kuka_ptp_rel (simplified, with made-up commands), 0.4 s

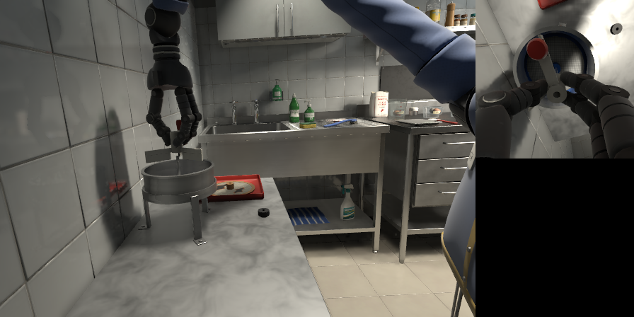R joints 136 13 -121 94 -69 42 -14, 758 6 1051, 1 0 -100, -100 -1 -1, 12, tips 0 -19 176, 15 16 177, -15 15 178. Torso joints 487. Camera 345 583 1147, 39 -89 -22, -92 -39 -5

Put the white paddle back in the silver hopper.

PTP_REL {A1 -0.55, A2 0.20, A3 0.09, A4 0.45, A5 0.27, A6 -0.71, A7 0.42}
GRIP(0.0)
